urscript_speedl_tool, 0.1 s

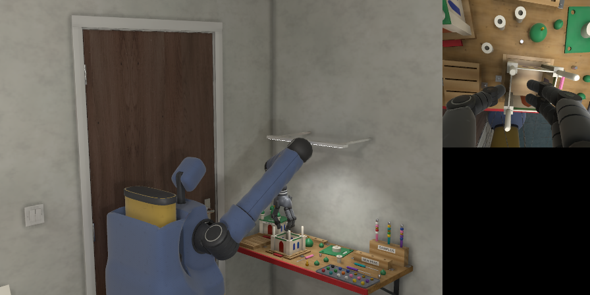R 332 915 2953, 5 100 -3, 71 -6 -70, 40, tips 0 -33 177, 15 30 178, -15 30 178. Base. Camera 1049, 0 16 99, 100 1 0

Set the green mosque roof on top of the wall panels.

speedl(in_tool([0.097, 0.091, -0.154, 0.10, 0.05, -0.27]), a=5)
rq_move(137)
set_thumb([0.000, 0.000, 0.000])
set_index([0.000, 0.000, 0.000])
set_middle([0.000, 0.000, 0.000])
set_base([0.000, 0.000, 0.00])
